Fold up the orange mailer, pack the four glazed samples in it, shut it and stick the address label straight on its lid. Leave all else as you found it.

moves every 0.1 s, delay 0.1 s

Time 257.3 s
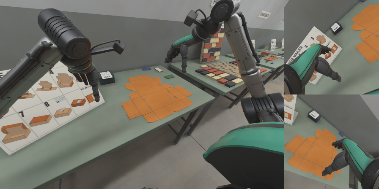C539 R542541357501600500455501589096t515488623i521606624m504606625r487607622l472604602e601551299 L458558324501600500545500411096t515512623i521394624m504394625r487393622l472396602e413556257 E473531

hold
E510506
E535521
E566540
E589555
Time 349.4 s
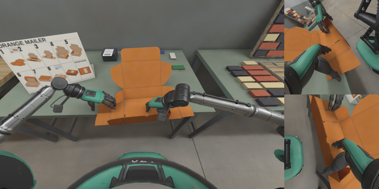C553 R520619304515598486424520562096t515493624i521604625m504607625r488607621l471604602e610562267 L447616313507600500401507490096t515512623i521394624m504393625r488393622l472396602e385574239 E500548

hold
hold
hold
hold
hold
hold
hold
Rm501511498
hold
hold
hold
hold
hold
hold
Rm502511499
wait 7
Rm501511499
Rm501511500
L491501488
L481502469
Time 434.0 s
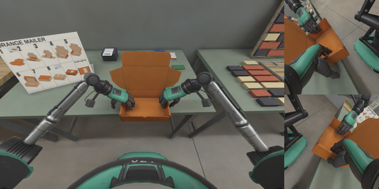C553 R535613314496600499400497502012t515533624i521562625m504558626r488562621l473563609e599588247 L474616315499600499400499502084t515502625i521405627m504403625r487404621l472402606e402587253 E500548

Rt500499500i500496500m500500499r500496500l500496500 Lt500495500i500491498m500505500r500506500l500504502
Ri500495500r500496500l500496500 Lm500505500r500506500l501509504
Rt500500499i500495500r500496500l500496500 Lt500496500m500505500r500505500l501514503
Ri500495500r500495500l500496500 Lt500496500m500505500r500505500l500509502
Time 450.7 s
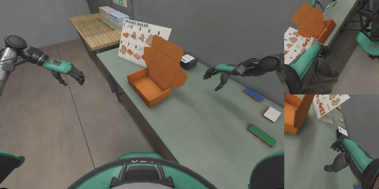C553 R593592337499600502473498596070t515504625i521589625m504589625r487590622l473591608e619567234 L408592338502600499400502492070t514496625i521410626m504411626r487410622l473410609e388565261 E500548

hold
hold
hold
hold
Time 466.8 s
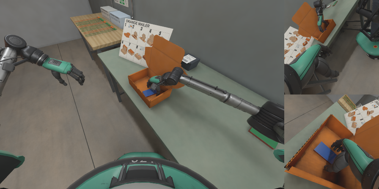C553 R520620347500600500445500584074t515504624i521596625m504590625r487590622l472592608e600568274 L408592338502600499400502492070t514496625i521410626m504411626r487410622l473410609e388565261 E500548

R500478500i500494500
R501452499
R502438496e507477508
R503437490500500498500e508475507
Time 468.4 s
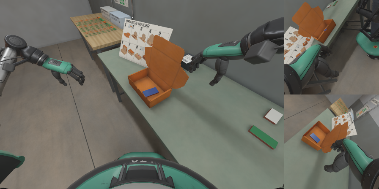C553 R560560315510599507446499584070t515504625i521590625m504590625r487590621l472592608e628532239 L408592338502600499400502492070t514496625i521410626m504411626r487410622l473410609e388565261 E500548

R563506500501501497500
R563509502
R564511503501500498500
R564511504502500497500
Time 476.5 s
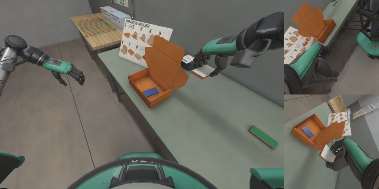C553 R558557322526595517445500584043t515518624i521577625m504574625r487569621l473572609e627530242 L408592338502600499400502492070t514496625i521410626m504411626r487410622l473410609e388565261 E500548

R440496509e471493564
R441505512e465497560
R444515516e462500553
R456528522e466507540
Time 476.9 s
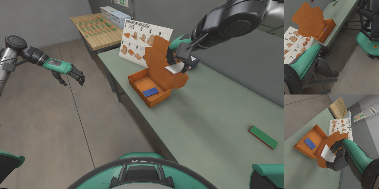C553 R532558326526595517445500584043t515518624i521577625m504574625r487569621l473572609e615527270 L408592338502600499400502492070t514496625i521410626m504411626r487410622l473410609e388565261 E500548

R469539527e474514527
R481549528e481520517
R489553528e486523511
R493555527e490524507
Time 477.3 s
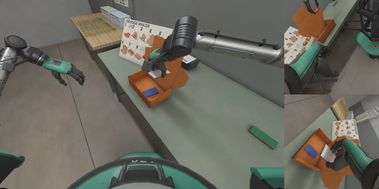C553 R520576337526595516445501584043t515518624i521577625m504574625r487569621l473572609e603532284 L408592338502600499400502492070t514496625i521410626m504411626r487410622l473410609e388565261 E500548

R495553524e490522506
R498534515
hold
R501500500
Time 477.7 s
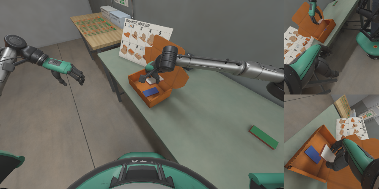C553 R518593345526595517445500584043t515518624i521577625m504574625r487569621l473572609e598540286 L408592338502600499400502492070t514496625i521410626m504411626r487410622l473410609e388565260 E500548

R501500499
R500503500
R498518501
R496534501
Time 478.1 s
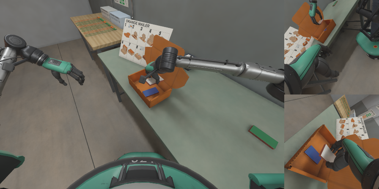C553 R517594346526595517445500584043t515518624i521577625m504574625r487569621l473572609e598541287 L408592338502600499400502492070t514496625i521410626m504411626r487410622l473410609e388565261 E500548

R497537501
R498531501
R499524500
R499520499
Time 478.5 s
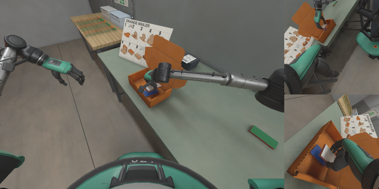C553 R516609346526595517445500583043t515518624i521577625m504574625r487569621l473572609e596548287 L408592338502600499400502492070t514496625i521410626m504411626r487410622l473410609e388565261 E500548

R500515500e498504500
R500511500e499502500
R500509500e499503500
R500509500t503527493m500491497e499504499
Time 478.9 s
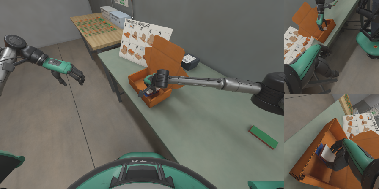C553 R516615346526595517445500583043t515518624i521577625m504574625r487569621l473572609e595550287 L408592338502600499400502492070t514496625i521410626m504411626r487410622l473410609e388565261 E500548

Re499501500
R500501499
hold
hold
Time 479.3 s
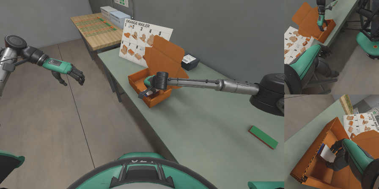C553 R516617346526595517445500583043t515518624i521577625m504574625r487569621l473572609e594551287 L408592338502600499400502492070t514496625i521410626m504411626r487410622l473410609e388565261 E500548

Rt502521496i500486498m500494498
Rt501507499i500495499m500498499
Rt500499500i500501500m500501500r500501500l500501500
R500500500t500499500i500501500r500502500l500502500
Rt500498500i500501500m500502500r500503500l500503500
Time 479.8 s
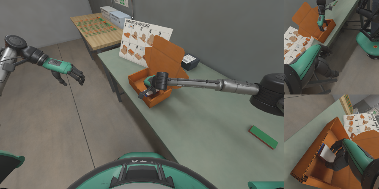C553 R516617346526595517445500583045t516517624i521578625m504574625r487569621l473572609e595551287 L408592338502600499400502492070t514496625i521410626m504411626r487410622l473410609e388565261 E500548

Rt500498500i500502500m500503500r500503500l500503500
Rt500494500i500505500m500506500r500507500l500507500
Rt500490500i500510500m500511500r500516500l500515500
Rt500490500i500510500m500511500
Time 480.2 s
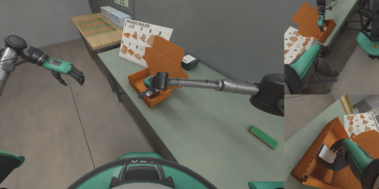C553 R516617346526595517445500583051t516514624i521581626m504578625r487574622l473576610e595551287 L408592338502600499400502492070t514496625i521410626m504411626r487410622l473410609e388565261 E500548

Ri500505500r500511500
Rl500503499
hold
hold
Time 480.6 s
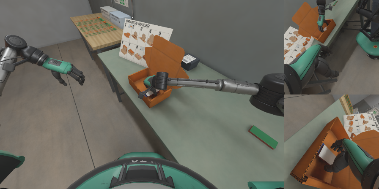C553 R516617346526595517445500583070t515504624i521590626m504589625r487589622l473589609e594551287 L408592338502600499400502492070t514496625i521410626m504411626r487410622l473410609e388565261 E500548

hold
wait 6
R500495500
R500473500
R501449498
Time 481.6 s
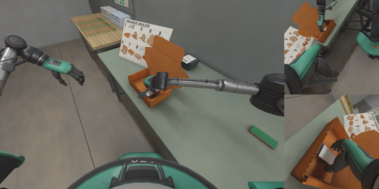C553 R516617346526595517445500583071t515504624i521589626m504589625r487590622l472591609e595551287 L408592338502600499400502492070t514496625i521410626m504411626r487410622l473410609e388565261 E500548

R505438494
R509439488500501500500e513472496
R514442480499506501500e515473493
R519445474498511502500e515476490
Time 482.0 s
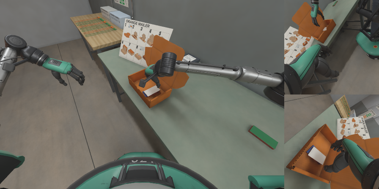C553 R518593344526595518445499584071t515504624i521589626m504589625r487590622l472591609e599541286 L408592338502600499400502492070t514496625i521410626m504411626r487410622l473410609e388565261 E500548

R521447471498514502500e515478489
R523448470498516502500e513478489
R526450471498516502500
R530451472498516502500
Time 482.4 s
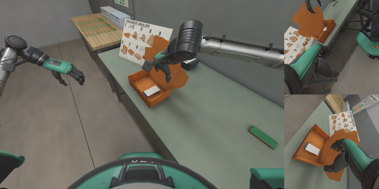C553 R526571332524596511462499593071t515504624i521589626m504589625r487590622l472591608e606532281 L408592338502600499400502492070t514496625i521410626m504411626r487410622l473410609e388565261 E500548

R537455476498516503500
R546461480498516503500
R554472487498516503500
R560482495499516503500
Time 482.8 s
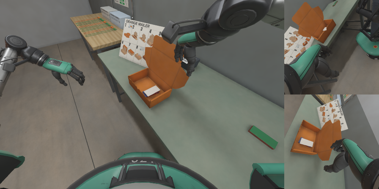C553 R542552321522598504484499599071t515504624i521589626m504589625r487590622l472591608e614526271 L408592338502600499400502492070t514496625i521410626m504411626r487410622l473410609e388565261 E500548

R563493502499516503500
R563503506499516503500
R562511504500516502500
R561516498501516502500
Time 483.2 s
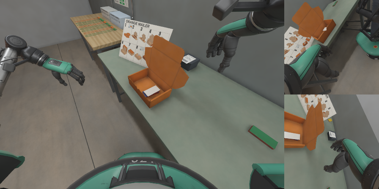C553 R567548321517599499508500600071t515504624i521589626m504589625r487590622l472591608e624528252 L408592338502600499400502492070t514496625i521410626m504411626r487410622l473410609e388566261 E500548

R559521490501516503500
R556525484501516503500
R553529479501515503500e500504446
R550531476501515503500
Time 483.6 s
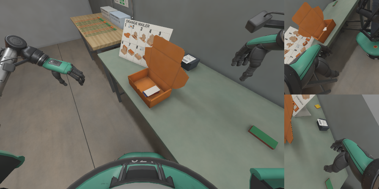C553 R593557317512599496531500595071t515504624i521589626m504589625r487590622l472591608e628529229 L408592338502600499400502492070t514496625i521410626m504411626r487410622l473410609e388565261 E500548

R547532473501516503500
R544534471501516502500
R542534469502516502500
R541535467502515502500e483499457
